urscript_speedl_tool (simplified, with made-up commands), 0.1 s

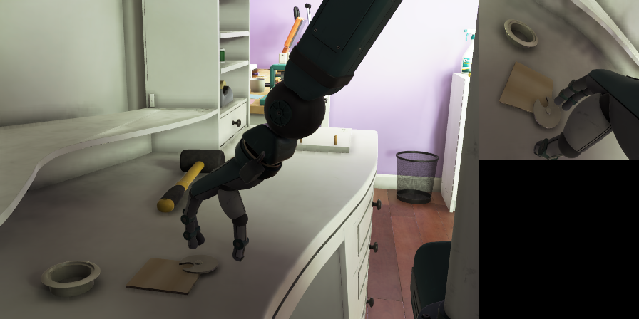R -34 308 691, 0 100 0, -82 0 57, 62, tips 15 8 125, 21 85 126, 4 86 125. Camera 351, 0 25 97, 100 0 0

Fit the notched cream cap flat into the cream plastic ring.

speedl(in_tool([0.008, 0.043, 0.023, 0.00, 0.00, 0.00]), a=5)
rq_move(92)
set_thumb([0.000, 0.000, 0.000])
set_index([0.000, 0.000, 0.000])
set_middle([0.000, 0.000, 0.000])
